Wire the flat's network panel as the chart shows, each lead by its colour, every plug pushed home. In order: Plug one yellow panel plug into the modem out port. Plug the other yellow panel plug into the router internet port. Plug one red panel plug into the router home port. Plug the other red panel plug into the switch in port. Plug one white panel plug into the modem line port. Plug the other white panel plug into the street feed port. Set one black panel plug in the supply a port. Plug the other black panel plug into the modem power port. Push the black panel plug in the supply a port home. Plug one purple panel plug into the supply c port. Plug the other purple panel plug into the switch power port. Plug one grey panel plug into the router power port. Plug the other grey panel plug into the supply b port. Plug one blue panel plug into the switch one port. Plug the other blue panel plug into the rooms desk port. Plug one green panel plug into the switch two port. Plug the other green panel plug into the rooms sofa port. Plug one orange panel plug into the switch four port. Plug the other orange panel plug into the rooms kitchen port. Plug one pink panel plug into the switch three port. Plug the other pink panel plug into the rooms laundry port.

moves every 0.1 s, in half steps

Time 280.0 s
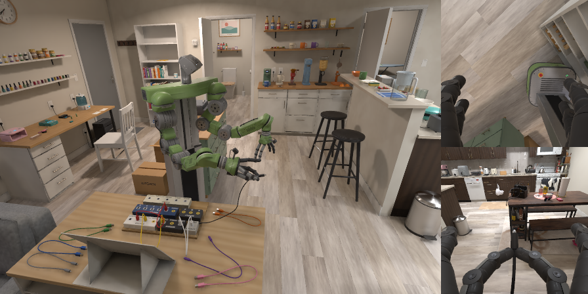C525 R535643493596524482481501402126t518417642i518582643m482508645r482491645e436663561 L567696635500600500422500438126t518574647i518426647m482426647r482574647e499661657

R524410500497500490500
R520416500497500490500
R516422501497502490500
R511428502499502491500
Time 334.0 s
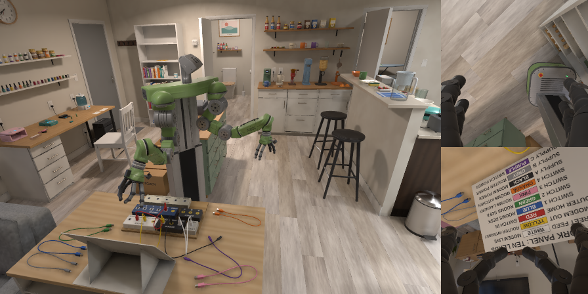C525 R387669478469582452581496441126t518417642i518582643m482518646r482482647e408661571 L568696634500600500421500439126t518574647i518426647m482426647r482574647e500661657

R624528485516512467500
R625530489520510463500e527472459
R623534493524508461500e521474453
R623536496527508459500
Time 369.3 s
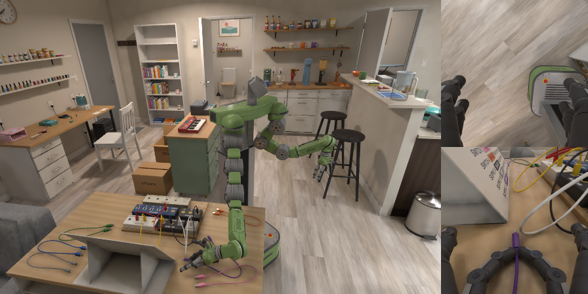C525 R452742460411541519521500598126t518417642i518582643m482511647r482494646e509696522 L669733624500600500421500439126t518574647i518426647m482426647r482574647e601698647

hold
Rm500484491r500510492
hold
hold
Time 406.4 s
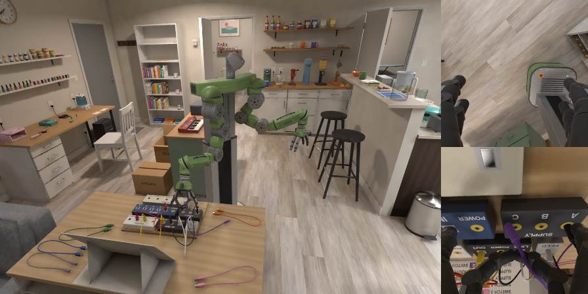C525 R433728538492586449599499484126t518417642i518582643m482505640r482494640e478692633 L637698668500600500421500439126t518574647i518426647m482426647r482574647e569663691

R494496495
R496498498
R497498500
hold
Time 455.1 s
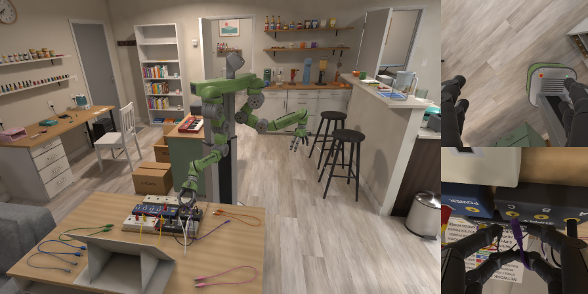C525 R436726536476558422597515481033t519475647i518524646m482505640r482494640e489692652 L637698668500600500421500439126t518574647i518426647m482426647r482574647e569663691

hold
hold
hold
hold
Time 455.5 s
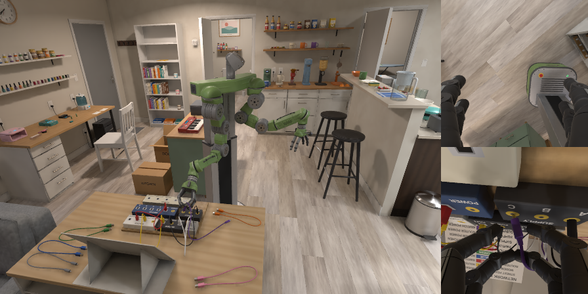C525 R436726536476558422597515481033t519475647i518524646m482505640r482494640e489692652 L637698668500600500421500439126t518574647i518426647m482426647r482574647e569663691

hold
hold
hold
hold
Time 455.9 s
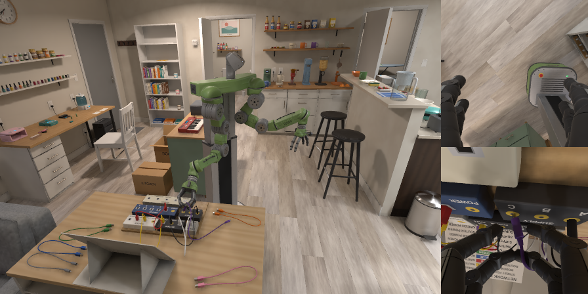C525 R436726536476558422597515481033t519475647i518524646m482505640r482494640e489692652 L637698668500600500421500439126t518574647i518426647m482426647r482574647e569663691

hold
hold
hold
hold
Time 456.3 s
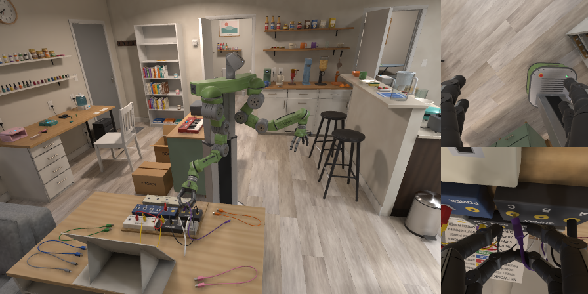C525 R436726536476558422597515481033t519475647i518524646m482505640r482494640e489692652 L637698668500600500421500439126t518574647i518426647m482426647r482574647e569663691

hold
hold
hold
hold
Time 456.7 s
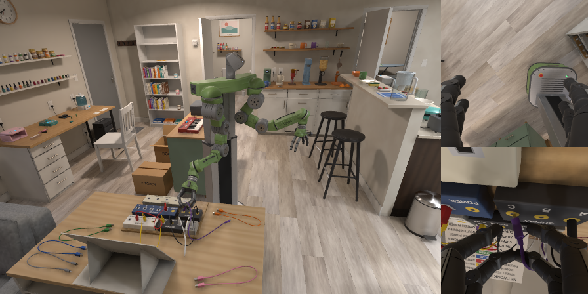C525 R436726536476558422597515481033t519475647i518524646m482505640r482494640e489692652 L637698668500600500421500439126t518574647i518426647m482426647r482574647e569663691

hold
hold
hold
hold
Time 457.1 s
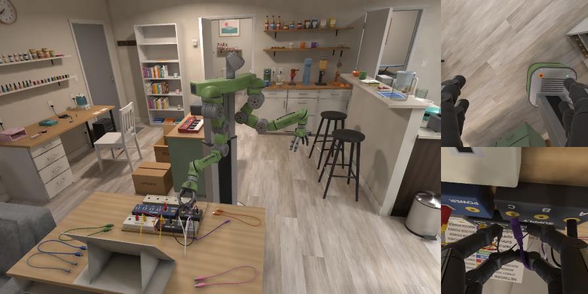C525 R436726536476558422597515481033t519475647i518524646m482505640r482494640e489692652 L637698668500600500421500439126t518574647i518426647m482426647r482574647e569663691

hold
hold
hold
hold
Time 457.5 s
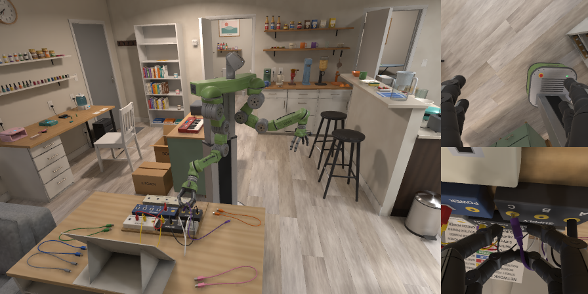C525 R436726536476558422597515481033t519475647i518524646m482505640r482494640e489692652 L637698668500600500421500439126t518574647i518426647m482426647r482574647e569663691

hold
hold
hold
hold
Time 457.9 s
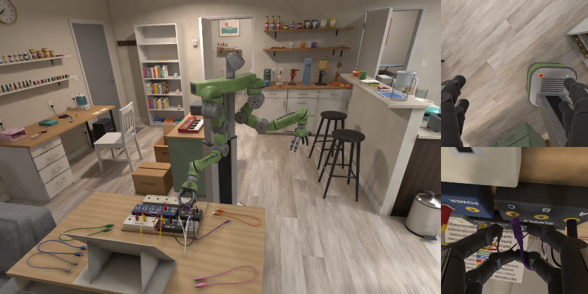C525 R436726536476558422597515481033t519475647i518524646m482505640r482494640e489692652 L637698668500600500421500439126t518574647i518426647m482426647r482574647e569663691

hold
hold
hold
hold
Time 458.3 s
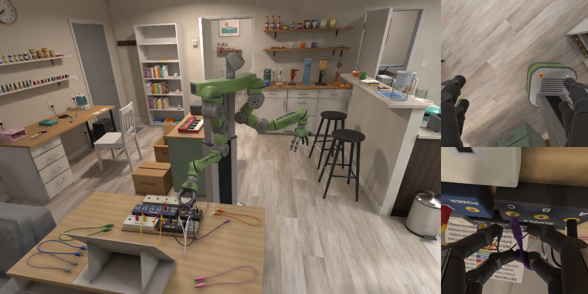C525 R436726536476558422597515481033t519475647i518524646m482505640r482494640e489692652 L637698668500600500421500439126t518574647i518426647m482426647r482574647e569663691

hold
hold
hold
hold
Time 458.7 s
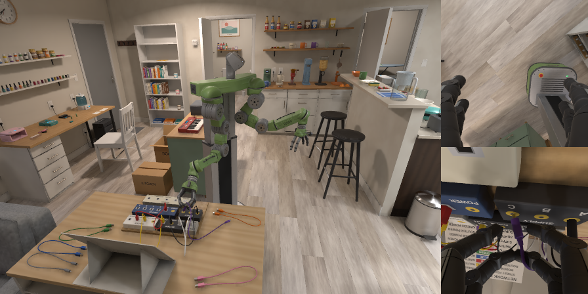C525 R436726536476558422597515481033t519475647i518524646m482505640r482494640e489692652 L637698668500600500421500439126t518574647i518426647m482426647r482574647e569663691

hold
hold
hold
hold
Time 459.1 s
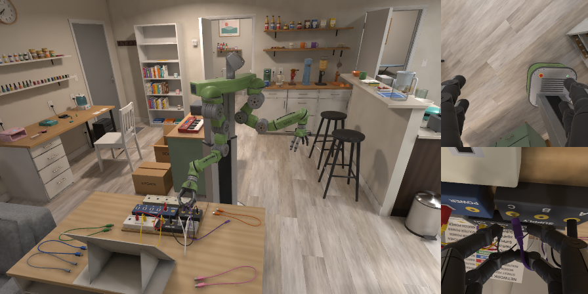C525 R436726536476558422597515481033t519475647i518524646m482505640r482494640e489692652 L637698668500600500421500439126t518574647i518426647m482426647r482574647e569663691

hold
hold
hold
hold
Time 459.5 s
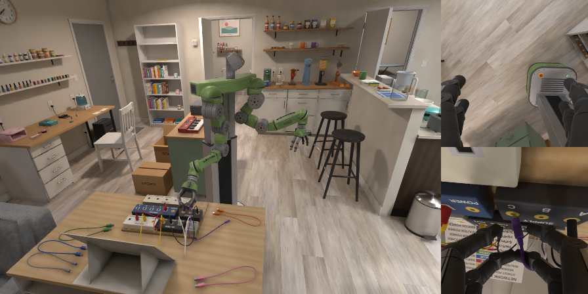C525 R436726536476558422597515481033t519475647i518524646m482505640r482494640e489692652 L637698668500600500421500439126t518574647i518426647m482426647r482574647e569663691

hold
hold
R500500503499500498500
R498498501496500498500
R500498500495500496500
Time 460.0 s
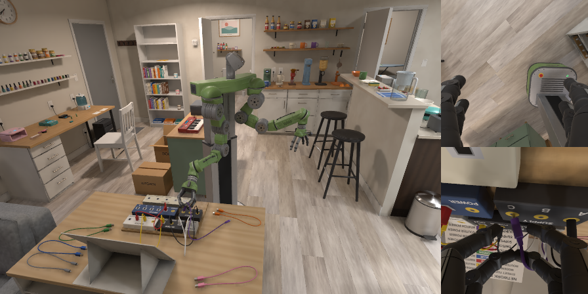C525 R436726537476557421597514481033t519475647i518524646m482505640r482494640e490692652 L637698668500600500421500439126t518574647i518426647m482426647r482574647e569663691

R500498500493500497500
R500500500492500496500
R500500500491500494500
R500498500491500494500
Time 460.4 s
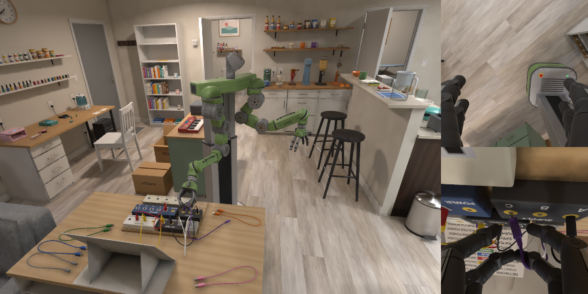C525 R436726536478553418597510480033t519475647i518524646m482505640r482494640e490692653 L637698668500600500421500439126t518574647i518426647m482426647r482574647e569663691

R498498501492500496500
hold
R500500500497500500500
hold
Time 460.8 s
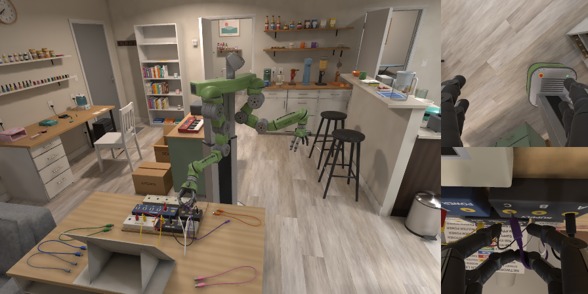C525 R436725536479551417598508480033t519475647i518524646m482505640r482494640e491692653 L637698668500600500421500439126t518574647i518426647m482426647r482574647e569663691

hold
hold
hold
hold
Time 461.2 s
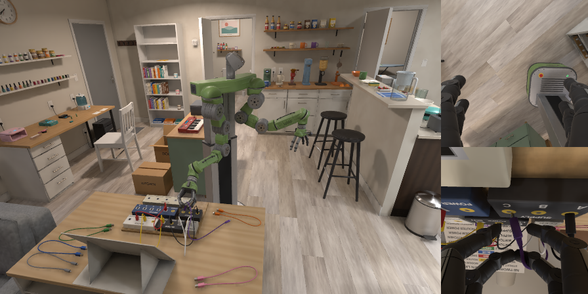C525 R436725536479551416598508480033t519475647i518524646m482505640r482494640e491692653 L637698668500600500421500439126t518574647i518426647m482426647r482574647e569663691

hold
hold
hold
Rt500513500i500489501
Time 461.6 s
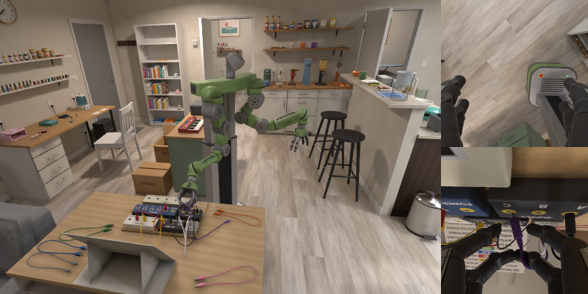C525 R436725536479551416598508480033t519475647i518524646m482505640r482494640e491692653 L637698668500600500421500439126t518574647i518426647m482426647r482574647e569663691

hold
Ri500491500
hold
Rt500502500i500497499
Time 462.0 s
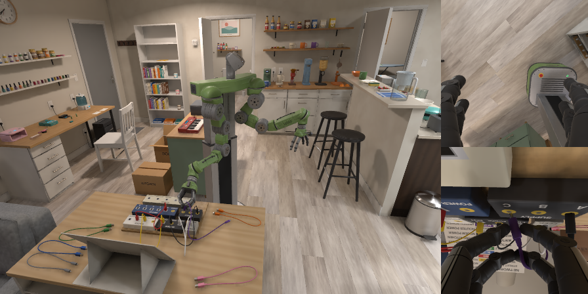C525 R436725536479551416598508480012t519487647i518515647m482505640r482494640e491692653 L637698668500600500421500439126t518574647i518426647m482426647r482574647e569663691

Rt499503499i500496498
Rt499504499i500494498
Rt499504498i500493497
Rt500505498i500492498
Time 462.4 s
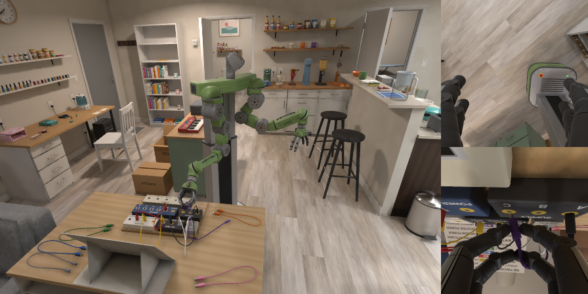C525 R436725536479551416598508480010t518488647i518514647m482505640r482494640e491692653 L637698668500600500421500439126t518574647i518426647m482426647r482574647e569663691

Rt501505497i500492497
hold
hold
hold
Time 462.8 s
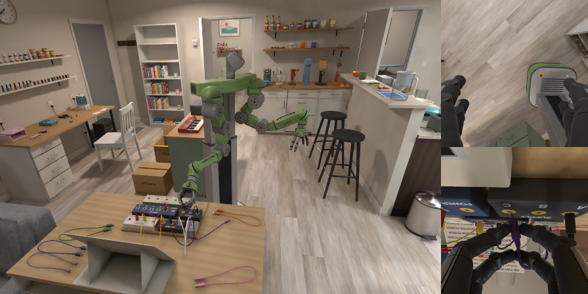C525 R436725536479551416598508480009t519488646i518513646m482505640r482494640e491692653 L637698668500600500421500439126t518574647i518426647m482426647r482574647e569663691

R496498501499500496500
R493498500499500491500
R489498498498500484500
R485498496499500478500
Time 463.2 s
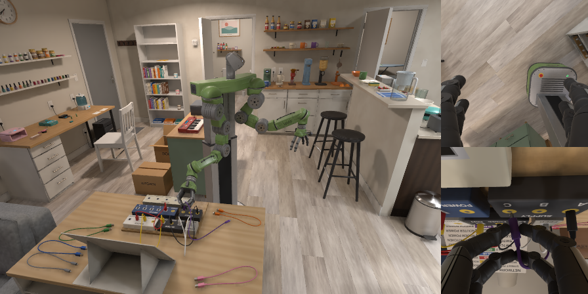C525 R435725536482551416598502480009t519488646i518513646m482505640r482494640e491693651 L637698668500600500421500439126t518574647i518426647m482426647r482574647e569663691

R483498497498500477500
R486500498498500477500
R489502498500500483500
R493502497500500490500
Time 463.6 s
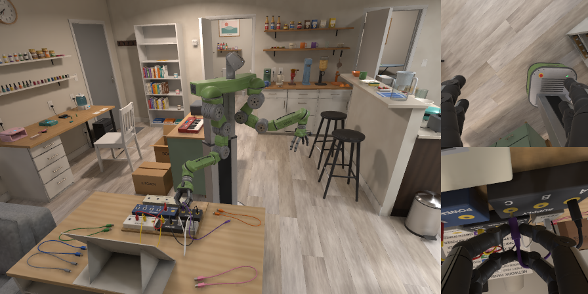C525 R433725535489553416597487480009t519488646i518513646m482505640r482494640e489693646 L637698668500600500421500439126t518574647i518426647m482426647r482574647e569663691

R497502500
R498502501
R500504503
R498506501
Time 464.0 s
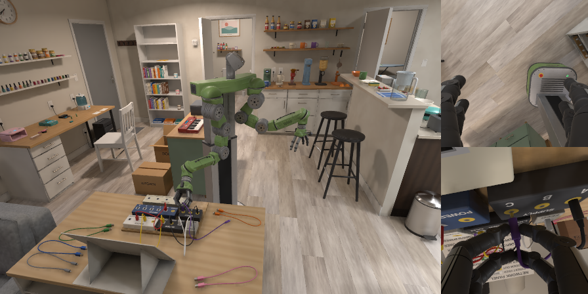C525 R432726535490553416597485480009t519488646i518513646m482505640r482494640e489694646 L637698668500600500421500439126t518574647i518426647m482426647r482574647e569663691

hold
hold
hold
hold
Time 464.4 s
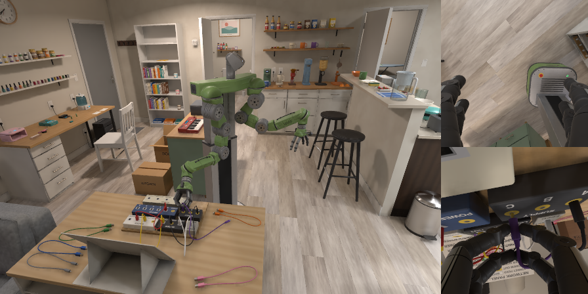C525 R432726535490553416597485480009t519488646i518513646m482505640r482494640e489694646 L637698668500600500421500439126t518574647i518426647m482426647r482574647e569663691

R500504500
R500508500
R498512501
R498514501
